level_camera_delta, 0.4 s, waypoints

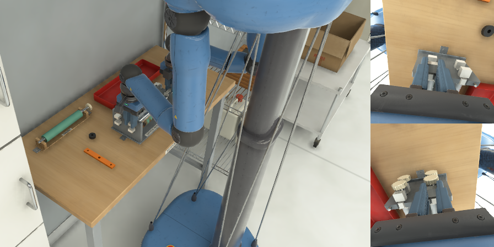R 36 1068 1354, 0 100 0, 83 0 -55, 19. L -111 1069 1132, 0 100 0, -84 0 55, 19. Base. Camera 1992, 6 68 73, 100 -9 0

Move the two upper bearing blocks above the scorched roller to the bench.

R500500499500500500490 L501500500500500500490 B500500500
